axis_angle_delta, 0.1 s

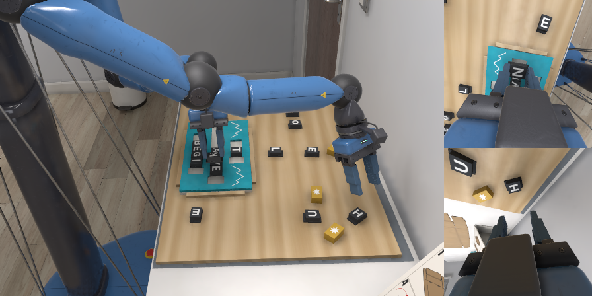R 729 -199 908, 24 -34 -91, 82 57 0, 49. L 376 -50 905, 7 -29 -95, -100 0 -7, 33. Base. Camera 443 -947 1590, -4 80 -60, 100 1 -6

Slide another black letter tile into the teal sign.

right position: 0.0 0.0 -1.0
left position: 0.0 0.0 -0.9; rotation: 0.49 0.07 0.87 0.1; gripper: 2.4
base: 0.0 0.0 0.0
